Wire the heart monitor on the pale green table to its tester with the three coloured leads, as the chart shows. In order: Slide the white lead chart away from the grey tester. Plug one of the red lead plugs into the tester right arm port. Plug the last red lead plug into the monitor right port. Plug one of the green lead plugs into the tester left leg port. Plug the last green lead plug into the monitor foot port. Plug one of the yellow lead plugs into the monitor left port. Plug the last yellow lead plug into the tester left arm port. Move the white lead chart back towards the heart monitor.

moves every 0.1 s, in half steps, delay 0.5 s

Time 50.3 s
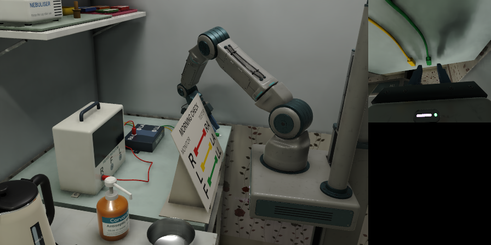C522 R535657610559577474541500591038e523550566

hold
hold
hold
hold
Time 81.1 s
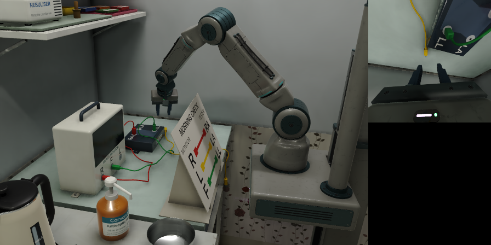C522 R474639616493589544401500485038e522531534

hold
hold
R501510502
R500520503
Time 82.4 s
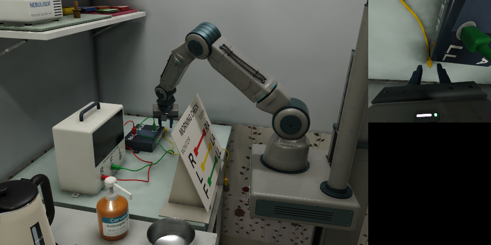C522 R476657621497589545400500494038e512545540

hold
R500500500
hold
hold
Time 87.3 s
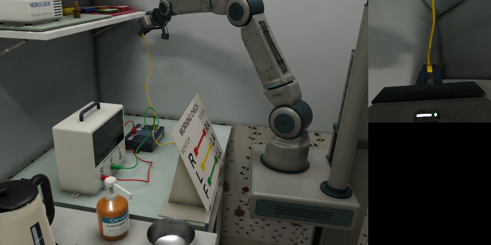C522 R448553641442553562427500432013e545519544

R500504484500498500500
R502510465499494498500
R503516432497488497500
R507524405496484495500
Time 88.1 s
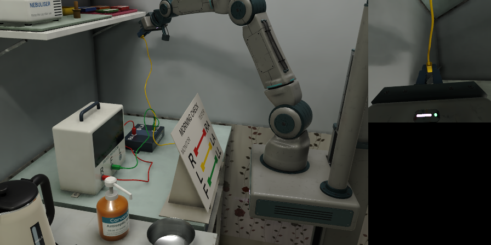C522 R448554637441554560429500430013e547517542

R506546383495480491500
R506552386495480491500
R504560387492482491500
R504566392494482490500
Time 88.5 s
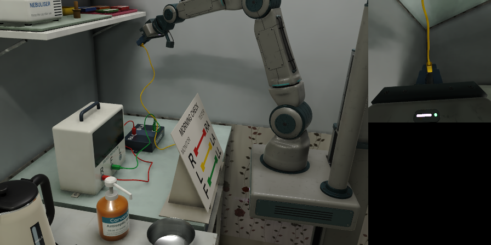C522 R450560615435557551439501421013e556511533

R502570397494482490500
R503576401494484490500
R503582407493486488500
R502588409494486487500
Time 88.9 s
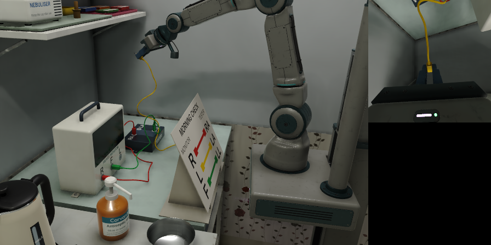C522 R451571588432562539451501413013e565507524

R500594416494486487500
R501598421494488487500
R501602426494488484500
R500606432494488484500
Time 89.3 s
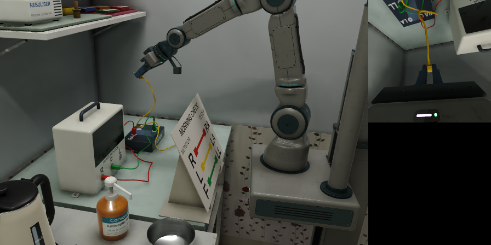C522 R452584571433568530460501408013e566507522

R500610438494490484500
R498610444494492484500
R498610447494494484500
R496608454496494485500
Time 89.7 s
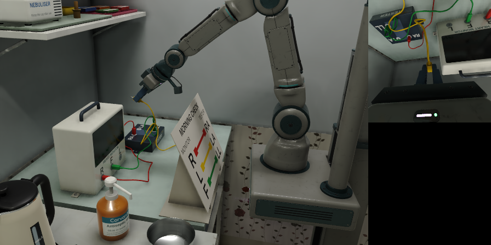C522 R453606552438576521470501405013e557509520

R492598462496494485500
R490586472497496487500
R490570482497498490500
R491556486498500491500
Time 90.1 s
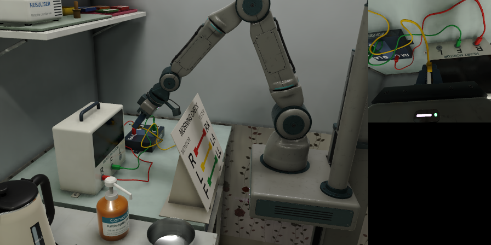C522 R452628540446583514475501403013e543514519

R492536494
R495522497499500496500
R499510498
hold
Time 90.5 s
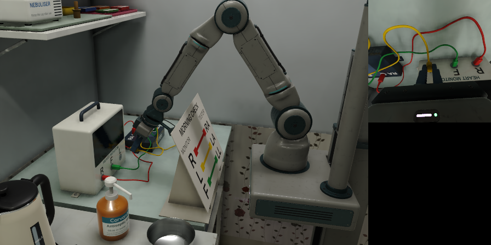C522 R451646534454588511478501402013e529523518

hold
hold
hold
R497498500
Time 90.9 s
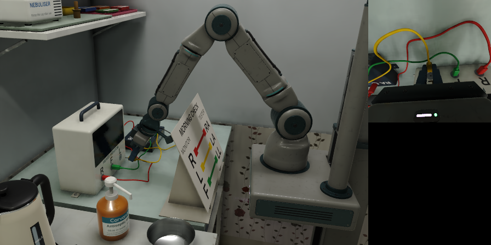C522 R450652533457590510478501402013e524526518

R493498501
R490498503
R488498505
R488496505
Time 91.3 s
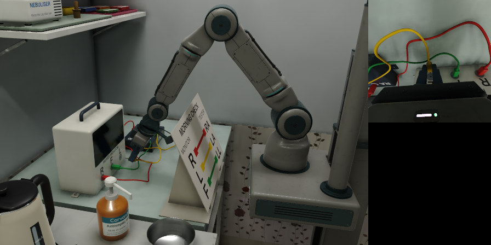C522 R450652533457590510478500402013e524526518

R487498503
R487498503
R488500505
R490500503
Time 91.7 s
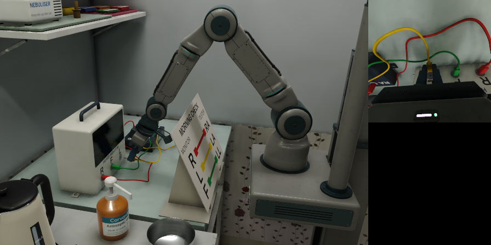C522 R448652533457590510478500402013e524526518

R490500503
R487500503
R485500504
R483500504
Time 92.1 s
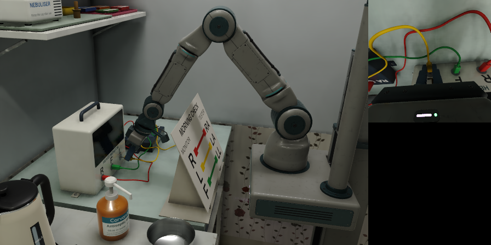C522 R445651534457590510478500402013e523527519

R484500503
R483500504
R478500505
R478500505
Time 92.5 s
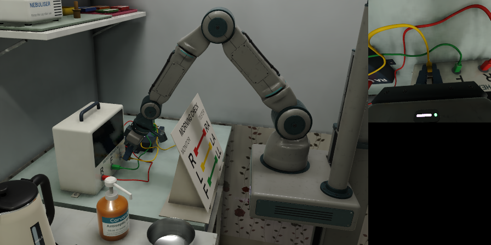C522 R444651534457590510478500402013e522528519

hold
hold
hold
R496500501
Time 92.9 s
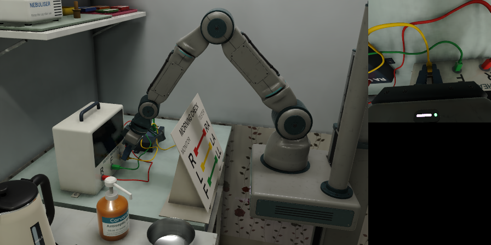C522 R443651535458590510478501402013e521529520

R503500500
R504500499
hold
hold
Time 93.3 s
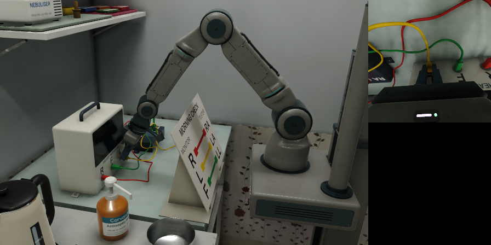C522 R442651535458590510478500402013e521529520

hold
hold
hold
hold
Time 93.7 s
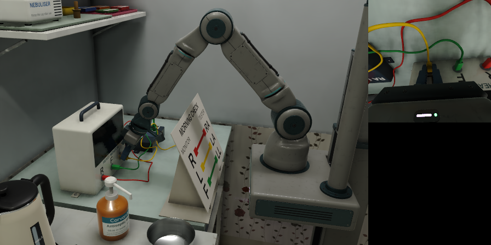C522 R442651535457590510478500402013e521529520

hold
hold
hold
R504498499500500500525
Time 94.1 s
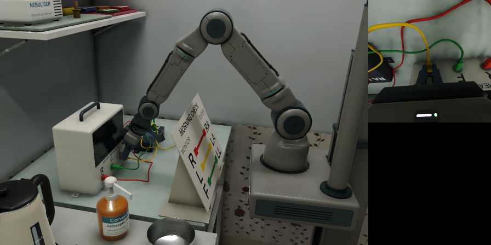C522 R442651535457589510478500402013e521529520

hold
hold
hold
hold
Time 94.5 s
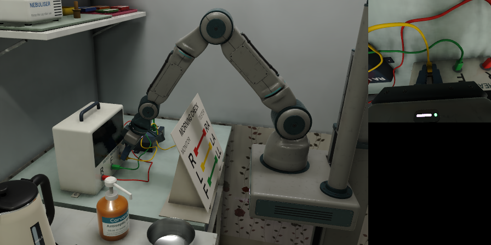C522 R442651535456589510478500402013e521529520

R504488499
R507472499
R518444500496504498500
R529422507492510496500
R541412518485518494500e579452535
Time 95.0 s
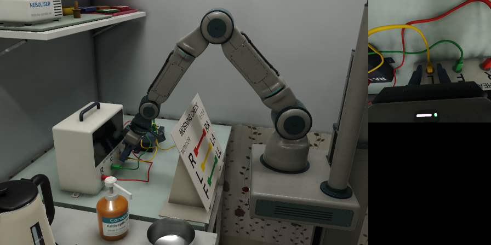C522 R443651535456589510478500402038e522529520

R547420526479524494500e578458544
R549430534475528492500
R549432534474530491500
R551436536474532491500
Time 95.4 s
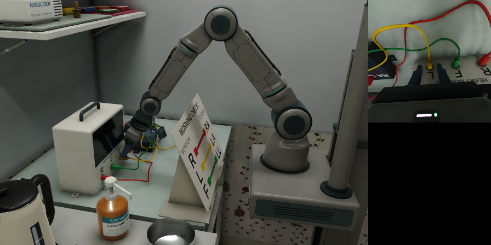C522 R444646535457590510477500403038e526525520

R551438539477534491500
R552444543481536493500
R552450543485538492500
R553460544488540492500
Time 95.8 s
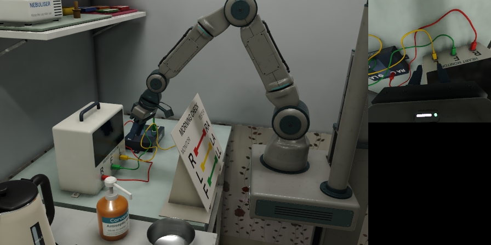C522 R453629539462592504462489408038e541516527

R553466547492540491500
R552476550498540491500
R549482550502540490500
R549492550507538489500
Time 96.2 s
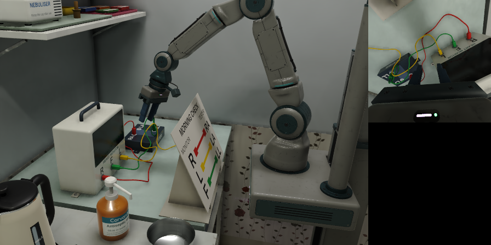C522 R463617547467594498442478422038e553512529

R548498551509538489500
R547504550512538490500
R544508547515538490500
R543512545517536489500
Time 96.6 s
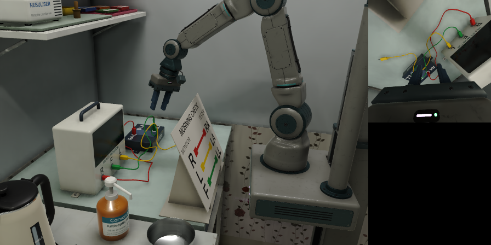C522 R475609558473596502419479445038e561508526

R543514545517536489500
R539518543514538488500
R536522540514538491500
R532526536514538491500
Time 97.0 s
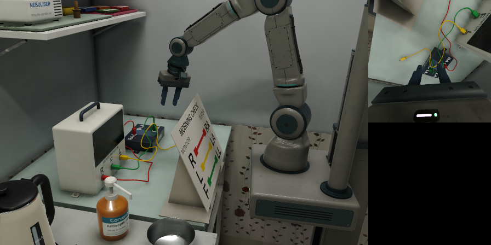C522 R483609567481597513407486465038e563508525

R531530534514538491500
R528536531514540491500
R524540529512540493500
R521546525510538494500
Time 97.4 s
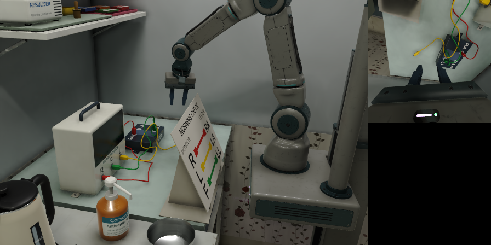C522 R491611576493596526401496489038e561508524

R518550521510538494500
R515554518510540494500
R513556515512540495500
R510560515512540495500
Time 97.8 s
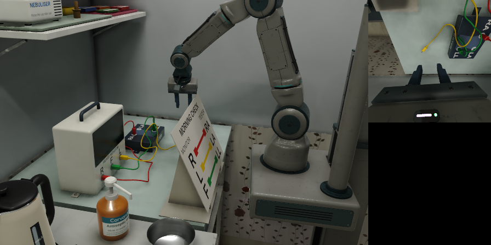C522 R498618583507593535401502516038e555510526

R509562514512538495500
R507562512509536495500
R506556510507534496500
R506546508507528496500
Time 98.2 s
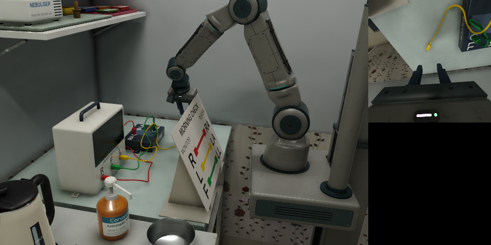C522 R501627588521590538409504542038e543516528

R505536506506522498500
R503524503504516499500
R500516503503510500500
R501508502
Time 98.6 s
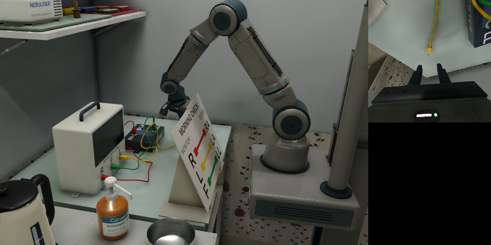C522 R503641591536586537426502567038e526527530

hold
R500500500500500500500
hold
hold
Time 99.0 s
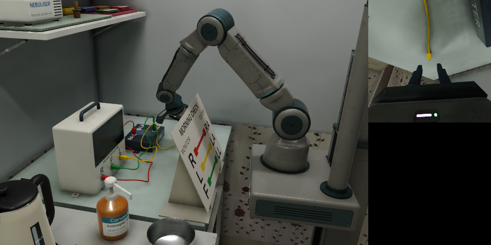C522 R504648592542584534436501577038e521531531

R503512500
R504528502
R507542505
R507544505
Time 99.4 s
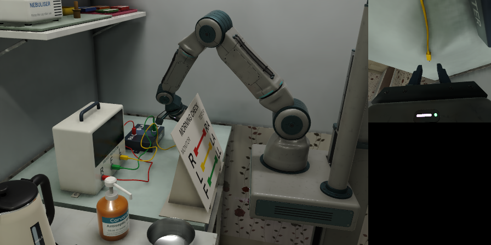C522 R504649592543584534438500578038e520532532

R505534503e485520513
R503522503e491512511
R501510502e497506505
Re498504501
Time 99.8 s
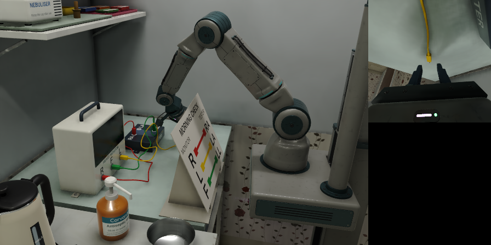C522 R505652592543584534438500578038e517535532

hold
R500500500500500500462
hold
hold
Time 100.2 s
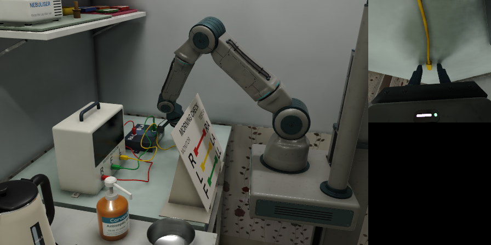C522 R506658593543584534438500578038e515538534

hold
hold
hold
R500486500498500501500
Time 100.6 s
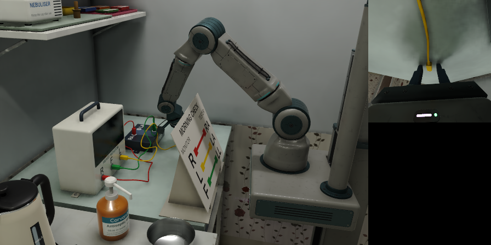C522 R506659593543584534438500578020e515538534

R500468503497500505500
R498438504491500511500
R495416507486498514500
R488398510481498518500
R479394512478496524500
R467396514475496526500
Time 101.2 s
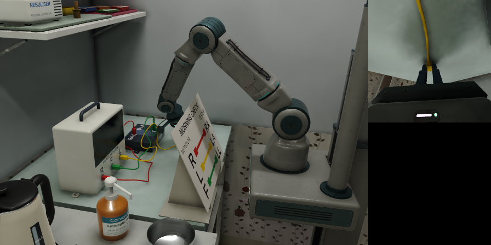C522 R505656593542585533438500578013e517536534

R457400517473496527500
R447410518473496527500
R442418518472496529500
R439428517472496529500
